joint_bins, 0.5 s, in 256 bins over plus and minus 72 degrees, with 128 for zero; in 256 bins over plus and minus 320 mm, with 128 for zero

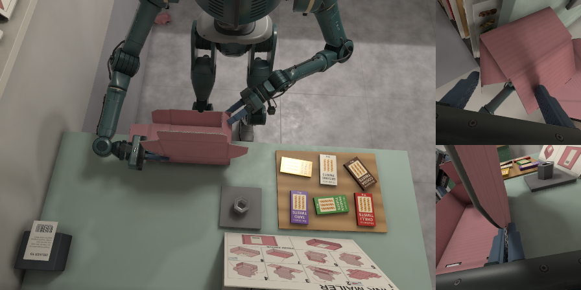R joints 38 29 -22 46 109 -93 79, 523 -216 52, 1 96 -28, 100 -1 -1, 2. L joints 4 35 -44 125 32 -34 126, 370 -3 85, 51 -77 -38, 70 11 70, 88. Torso joints 429. Base. Camera 881 -19 1063, -38 -2 -93, -6 100 0

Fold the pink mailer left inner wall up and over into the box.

128 128 128 128 128 128 128 1 161 105 115 119 125 54 129 124 128 128 128 128
